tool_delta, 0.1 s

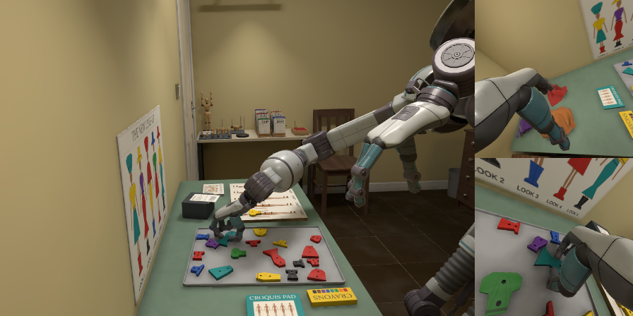R -51 641 1196, -2 100 2, -89 -3 46, 11, tips 24 36 133, 26 80 135, 9 56 79. L 277 242 640, -2 100 -1, 93 3 36, 119, tips 22 14 152, 30 -130 154, 6 -130 154. Base. Camera 645, -1 26 96, 100 2 0

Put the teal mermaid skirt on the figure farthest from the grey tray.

R488500499500500500497t500502499i500498499m500500502 L500500500 B500500500
